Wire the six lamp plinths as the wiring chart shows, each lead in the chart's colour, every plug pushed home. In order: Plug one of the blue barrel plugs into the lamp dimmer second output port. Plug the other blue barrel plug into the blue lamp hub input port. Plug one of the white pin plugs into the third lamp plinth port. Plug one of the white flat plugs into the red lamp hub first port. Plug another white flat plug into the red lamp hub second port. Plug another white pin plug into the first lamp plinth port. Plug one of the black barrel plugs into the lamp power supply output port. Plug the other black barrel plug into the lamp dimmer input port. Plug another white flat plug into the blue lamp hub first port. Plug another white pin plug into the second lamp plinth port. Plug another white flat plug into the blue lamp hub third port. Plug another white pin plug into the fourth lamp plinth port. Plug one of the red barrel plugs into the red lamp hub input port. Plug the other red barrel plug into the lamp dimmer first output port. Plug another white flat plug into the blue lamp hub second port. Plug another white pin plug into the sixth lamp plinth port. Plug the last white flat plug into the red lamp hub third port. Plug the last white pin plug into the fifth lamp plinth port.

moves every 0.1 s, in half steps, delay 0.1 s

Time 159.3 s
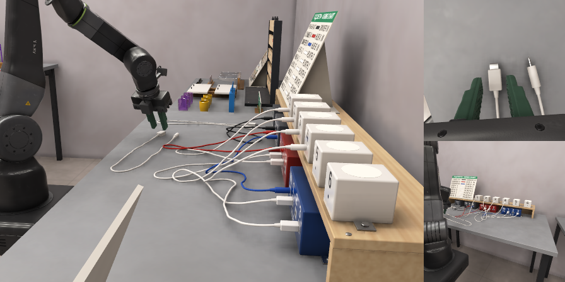C516 R459587569517589541593500463029e394466515

R500514498
hold
hold
R498498500500500500481
hold
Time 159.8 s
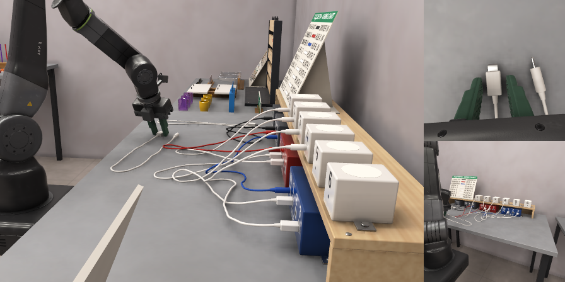C516 R459590569517589542593500463029e395467516

hold
hold
R500496498
R498480498
R496464498
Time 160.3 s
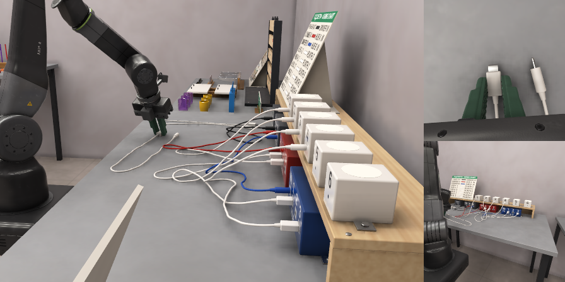C516 R459588569517589542593500463017e394466515

R496460496
R498466494
R498480496
hold
hold
